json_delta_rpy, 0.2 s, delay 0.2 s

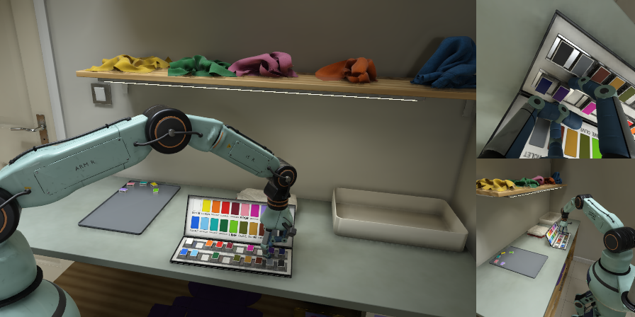R 399 -520 843, 0 -1 -100, -7 100 -1, 45, tips 0 28 102, 27 16 147, -28 16 147. Base. Camera -494 -592 1476, 91 20 -36, 22 -98 2

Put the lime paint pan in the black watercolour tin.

{"arm": {"position": {"x": -7.1, "y": 38.6, "z": 14.3}, "rotation": {"roll": -0.4, "pitch": 0.3, "yaw": 0.8}}}
